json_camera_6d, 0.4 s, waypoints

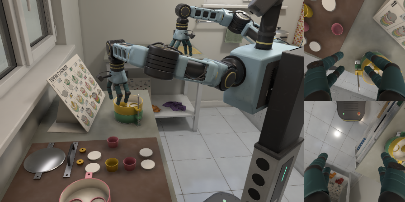R 149 -248 1276, -2 90 44, -79 25 -56, 112, tips 19 -66 131, 19 66 131, -19 66 131, -19 -66 131. L -146 -12 1040, -3 89 46, -58 -39 72, 46, tips 18 31 131, 19 -31 131, -19 -31 131, -19 31 131. Base. Camera 636, 2 -90 -44
{"right": {"position": [0.149, -0.248, 1.276], "rotation": [0.614, 0.358, -0.703, -0.789, 0.254, -0.559], "gripper": 0.112, "thumb": [0.019, -0.066, 0.131], "index": [0.019, 0.066, 0.131], "middle": [-0.019, 0.066, 0.131], "ring": [-0.019, -0.066, 0.131]}, "left": {"position": [-0.146, -0.012, 1.040], "rotation": [-0.812, 0.244, -0.530, -0.583, -0.385, 0.715], "gripper": 0.046, "thumb": [0.018, 0.031, 0.131], "index": [0.019, -0.031, 0.131], "middle": [-0.019, -0.031, 0.131], "ring": [-0.019, 0.031, 0.131]}, "base": [0.000, 0.000, 0.000]}

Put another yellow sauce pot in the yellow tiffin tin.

{"right": {"position": [0.150, -0.249, 1.276], "rotation": [0.614, 0.360, -0.703, -0.789, 0.254, -0.559], "gripper": 0.112, "thumb": [0.019, -0.066, 0.131], "index": [0.019, 0.066, 0.131], "middle": [-0.019, 0.066, 0.131], "ring": [-0.019, -0.066, 0.131]}, "left": {"position": [-0.144, 0.105, 0.921], "rotation": [-0.816, 0.235, -0.529, -0.578, -0.376, 0.724], "gripper": 0.047, "thumb": [0.018, 0.031, 0.131], "index": [0.019, -0.031, 0.131], "middle": [-0.019, -0.031, 0.131], "ring": [-0.019, 0.032, 0.132]}, "base": [0.000, 0.000, 0.000]}
